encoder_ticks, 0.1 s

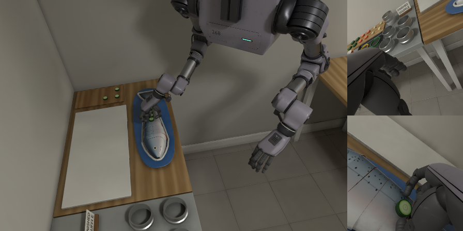R joints -44 8 110 -28 -39 67, 214 -356 53, 7 7 -100, 76 -65 1, 24, tips 15 20 108, 23 73 110, 5 43 73, -11 40 65, -27 38 59. L joints -45 5 139 19 -60 -26, 219 235 149, 0 0 -100, -90 44 0, 96, tips 15 12 123, 26 -105 124, 5 -106 125, -16 -106 122, -40 -102 103. Torso joints 710. Base. Camera 933 401 1027, -56 -47 -68, -59 81 -8
1548,2144,3301,1729,1599,2814,24,15,20,108,23,73,110,5,43,73,-11,40,65,-27,38,59,1531,2103,3634,2259,1367,1755,96,15,12,123,26,-105,124,5,-106,125,-16,-106,122,-40,-102,103,710,0,0,2048

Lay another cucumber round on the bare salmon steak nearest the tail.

1545,2145,3308,1732,1594,2811,24,15,20,108,24,73,110,5,43,74,-12,40,65,-27,37,59,1531,2102,3634,2259,1367,1755,96,15,12,123,26,-105,124,5,-106,125,-16,-106,122,-40,-102,103,710,0,0,2048
